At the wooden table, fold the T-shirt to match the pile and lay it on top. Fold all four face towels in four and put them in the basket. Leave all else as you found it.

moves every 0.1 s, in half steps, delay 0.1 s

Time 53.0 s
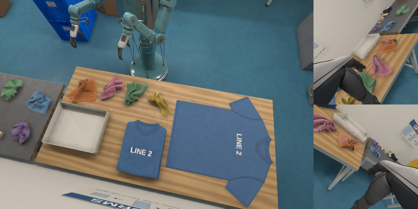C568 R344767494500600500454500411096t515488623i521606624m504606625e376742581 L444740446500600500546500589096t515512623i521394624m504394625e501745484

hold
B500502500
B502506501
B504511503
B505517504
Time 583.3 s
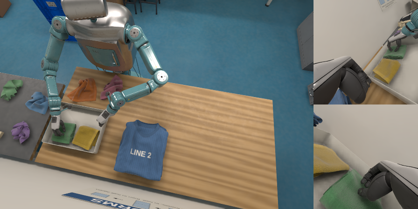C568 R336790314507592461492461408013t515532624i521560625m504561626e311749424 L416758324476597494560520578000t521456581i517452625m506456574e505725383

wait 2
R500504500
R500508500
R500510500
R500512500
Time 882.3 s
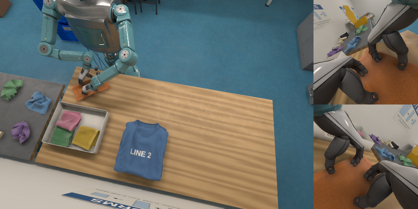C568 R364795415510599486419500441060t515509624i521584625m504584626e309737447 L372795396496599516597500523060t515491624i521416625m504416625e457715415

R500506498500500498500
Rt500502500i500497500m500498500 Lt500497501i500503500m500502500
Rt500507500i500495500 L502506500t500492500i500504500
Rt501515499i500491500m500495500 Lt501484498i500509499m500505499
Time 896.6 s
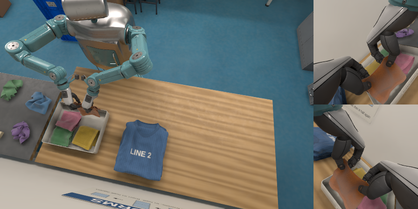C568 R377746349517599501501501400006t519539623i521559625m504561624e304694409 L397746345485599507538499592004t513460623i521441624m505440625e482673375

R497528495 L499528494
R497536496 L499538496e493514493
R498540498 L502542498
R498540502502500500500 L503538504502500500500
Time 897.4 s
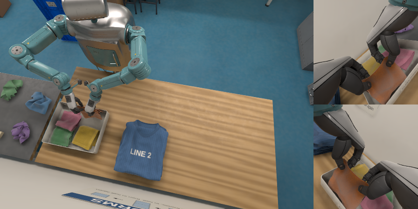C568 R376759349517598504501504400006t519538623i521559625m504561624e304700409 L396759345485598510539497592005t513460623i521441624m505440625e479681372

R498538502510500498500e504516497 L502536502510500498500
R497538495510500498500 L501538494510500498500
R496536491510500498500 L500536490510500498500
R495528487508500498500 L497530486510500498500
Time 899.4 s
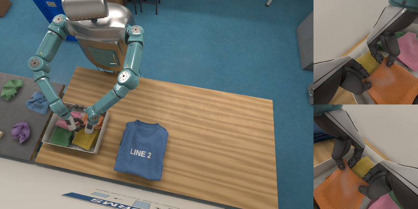C568 R372780326522594527501527404006t518538623i521559625m504560624e324714398 L392780322490594533538473589005t513461623i521442624m505440625e461705369

R495508487502500500500 L500508488
L501504494
hold
hold
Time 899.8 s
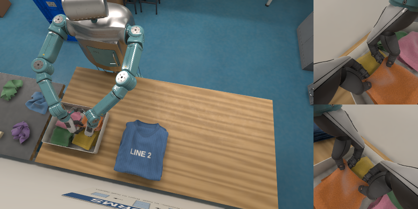C568 R371782323523593528502528404006t518538623i521559625m504560624e328716397 L391782319490594534538472588005t513461623i521442624m505440625e458708370

hold
R495502495 L501502494
R494502489498500500500 L500502490
R493502485 L499502484
R491502484498500502500 L498500480498500498500
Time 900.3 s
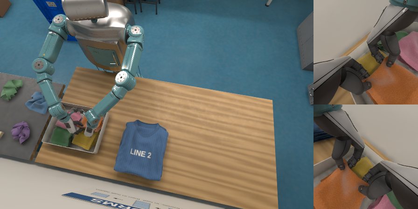C568 R371782322523594527502528404006t518538623i521559625m504560624e329716397 L391782318490594534538472588005t513461623i521442624m505440625e457709370

R490502482496500503500 L498500480
R492502479 L500502480496500501500
R492504479496500501500 L500504480
R492506481 L500506478496500501500
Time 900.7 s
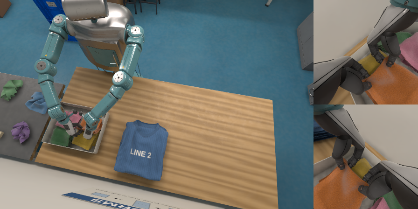C568 R370782318522594526502526403006t518538623i521559625m504560624e334716396 L390782314490594532538474589005t513461623i521442624m505440625e452711372

R491508484496500501500 L498508482
R493510485 L501508484496498499500
R494508489498502502500 L502508487
R495506493498502502500 L502508491
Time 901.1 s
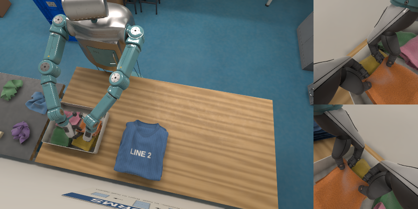C568 R369783314522595524502524403006t518538623i521559625m504560624e339718395 L389783310489595530538476589005t513461623i521441624m505440625e446715374

hold
hold
hold
R500500500500500500500 L500500500500500500500
hold
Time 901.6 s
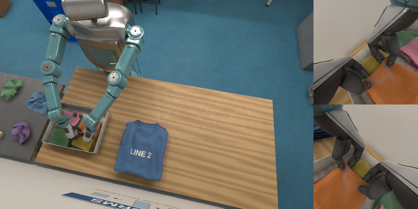C568 R369784313521595523501523403006t518538623i521559625m504560624e340718395 L389784309489595530538476590005t513461623i521442624m505440625e444716375

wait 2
Lt504486495i500509497m500506498
Lt504490496i500507498m500505498
Lt503491497i500506498
Rt499511496i500492497m501498499 Lt503494498i499504499m500503499
Rt498501499i500498499m500500501 Lt502501500i500499500m500500499
Rt497493501i500504500m500503501 Lt502507501i500496501m499497500
Rt497492501i500504500m500503501 Lt502508501i500495501m499496500
Rt497492502i500504501m500503501 Lt501508501
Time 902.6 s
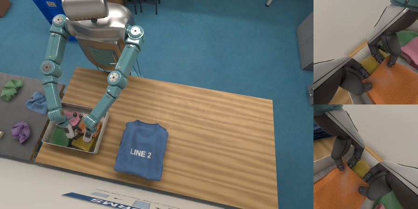C568 R369784313521595523501523403013t517534624i521561625m504562625e340718395 L389784309489595530538476590012t515465624i521439625m504438625e444716375

Rt498494501 Li500498500
Rt499498500 Lt500501500
Lt500501500i500499500m500499500
Rt501497500i500504500m500504500 Lt500504500i500495500m500496500
hold
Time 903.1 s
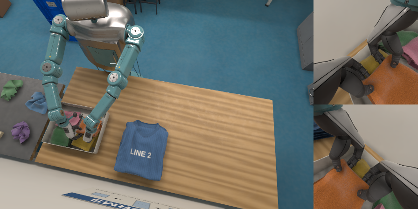C568 R369784313521595523501523403021t515528624i521565626m504564626e340718395 L389784309489595530538476590020t515471624i521436625m504436625e444716375

hold
Li500499500
hold
Lt500501500i500499500m500498500
Rt500495500i500505500m500505500 Lt500505500i500495500m500495500
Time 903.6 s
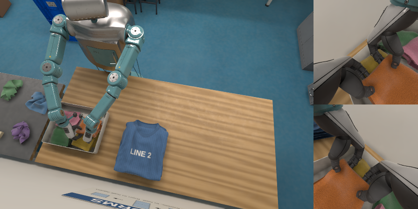C568 R369784313521595523501523403028t515525625i521569626m504568626e340718395 L389784309489595530538476590028t515475624i521431625m504432625e444716375

hold
hold
Li500499500
hold
hold
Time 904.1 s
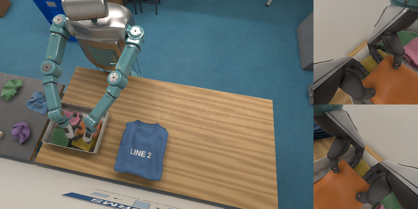C568 R369784313521595523501523403038t515521625i521573626m504573626e340718395 L389784309489595530538476590037t515479624i521427626m504427625e443716375

hold
R497496496496500501500 L503494495496500501500
R493490495490500502500 L505490493490500502500
R493482497487500505500 L505482495484500503500
R496478499482500503500 L504478499482500503500
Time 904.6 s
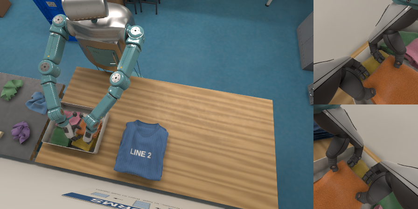C568 R368783313520596519501519402038t515520625i521573626m504573626e337718395 L390783308488596525538481591038t515479624i521427626m504427625e448714373

R496474503482500503500 L504472501482500503500
R497472507482500503500 L505472505484500503500
R500474510486500503500 L506474509484500503500
R500478512488500502500 L506476511487500505500
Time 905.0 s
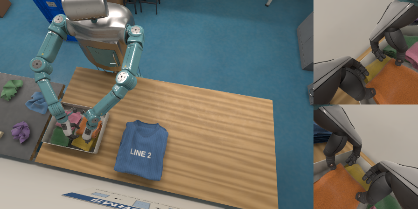C568 R368777313517598506500506400038t515520625i521573626m504573626e327714397 L391777308486598512538494592038t515479624i521427626m504427625e458706370

R500482510490500500500 L504480511493502504500
R500486510494498499500 L502486508496502501500e520492500
L501494506498500500500
R500498502500500500500
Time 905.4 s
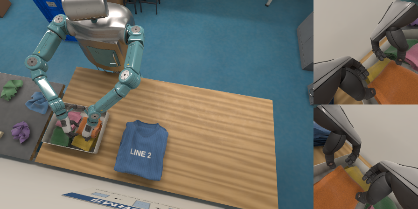C568 R368774315517599500501500400038t515520625i521573626m504573626e320712400 L391774310485599507539500592038t515479624i521427626m504427625e464701369

hold
hold
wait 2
L500500498
hold
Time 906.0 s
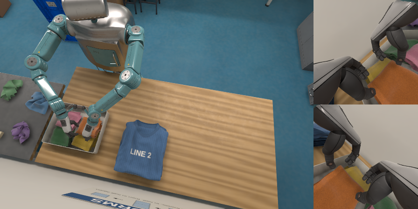C568 R368774315517599500501500400038t515520625i521573626m504573626e320712400 L391774310484599507538500592038t515479624i521427626m504427625e465701369

L498500498
hold
hold
hold
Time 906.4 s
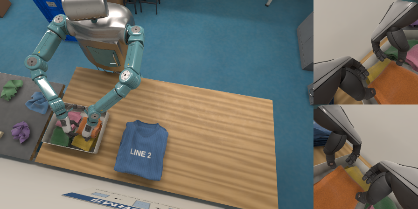C568 R368774315517599500501500400038t515520625i521573626m504573626e320712400 L391773310484599507538500592038t515479624i521427626m504427625e464701369

R496500509t500501500i500498500m500499500 L500502510t500497500i500502500m500501500
R492500520500500502500t500504500i500495500m500496500e481488508 L500502520498500498500t501493499i500505499m501503499
R484500532498502502500t500506499i500496499m500498499 L500502533t500496500i500504500m500504500
R481500540498502502500t500511498i500494499m500497499 L498502541500498498500t500495499i500503499m500502499
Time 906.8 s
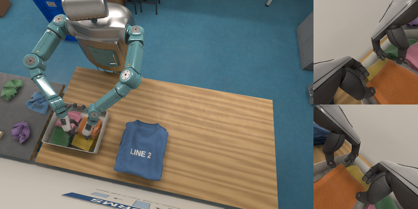C568 R366774318516599500501500400033t515522625i521571626m504571626e318711400 L391774313485599506538501592031t515476624i521430625m504429625e465700369

R480504545501502504500t500504500i500496500m500495500 L496506544499498496500t500501500i500501500m500501500
R480502545t500502500i500497500m500498500 L496506542499498496500t500498500i500504500m500505500
R480504545t500498501i500499500 L498508539499498496500t500498501i500503501m500504501
R480504545500502502500t500503500i500495500m500495500 L500508539t500495500i500503500m500504500e502492500
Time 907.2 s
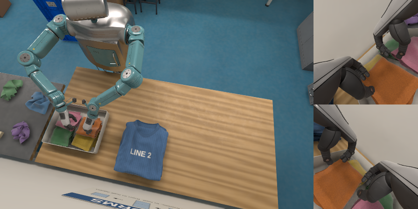C568 R362774327514599499499499400023t515528624i521566625m504568625e310710405 L391775322487599505537500593026t515474624i521433625m504432625e467698369

R480506543501502504500m500495500 L497512537500498498500t500497500i500505500m500505500e498492500
R480508543501502504500t500504500i500495500 L498514533499498496500t500496500i500505500m500505500
R480512543503502504500t500504500i500496500m500495500 L496518533499498496500m500505500
R482516542503502504500i500495500m500495500 L498520533499498496500t500497500i500505500m500505500
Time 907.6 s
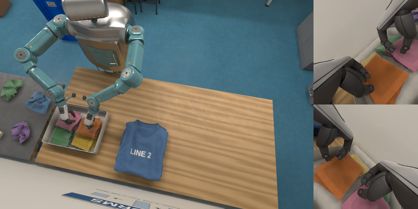C568 R358776336512599499498499400016t515531624i521561625m504563625e302710411 L390778329489599504536500593016t515470624i521438625m504438625e467697369

R481518540501502504500t500504500m500495500e478500521 L498524531t500496500i500505500m500505500
R481520540t500504500i500494500m500495500 L497528527499498496500i500505500m500505500
R483518536501502504500t500504500i500494500m500495500 L497528525t500496500i500506500m500505500
R486518531t500504500i500494500m500495500 L498526521t500496500i500506500m500505500
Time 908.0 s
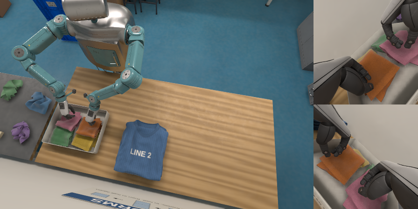C568 R354779345509600499496499400005t516536624i521556626m504557625e297710416 L390783335491600503534500594007t516466624i521443626m504444625e466700369

R490516522t500504500m500495500 L499520515500500498500t500496500i500506500m500505500
R493512516500500502500t499504500m500496500 L500514510t499496500
R496506509t499504500 L499508506t499496500
Rt500501499i500498499 Lt500496500
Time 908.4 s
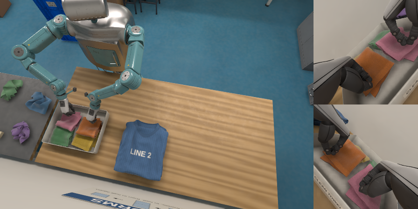C568 R351782349508600499496500400000t515539624i521551626m504551625e295712419 L390787339492600503534500594000t515461624i521449626m504449626e465702369

Rt501508497i499494497m500497498 Lt500497500i500502499
Rt502515494i499489495m501495497 Lt501494498i499505498m500502499
Rt502514495i499490496 Lt501489496i499508497m500504498
Rt501505499i500496499m500499500 Lt501496498i500504498m500501499
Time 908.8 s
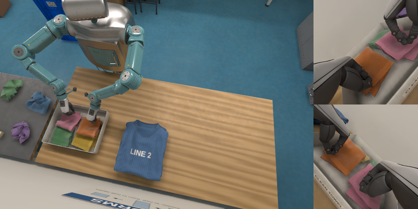C568 R351782350508600499496500400000t515542623i521550625m504549624e294712419 L390787339492600503534500594000t515459624i521449626m504450625e465703369

Rt501502500i500497500m500500501 Lt501498499i500503499
Rt500501499i500498499 L500506500
L500512500
Rt500502499 L500516500500498500500e502522502
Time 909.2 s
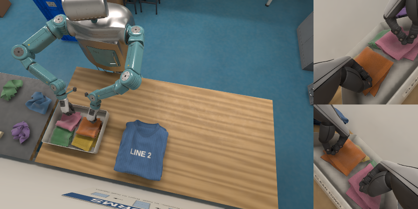C568 R351782349508600499496500400000t515540624i521549625m505549625e294712419 L390788339492600503534500594000t515459624i521449626m504450625e465703369

L498516500e504528501
L500516502e504528501
L500514502e504522501
Ri500501500 L500508500e502514502
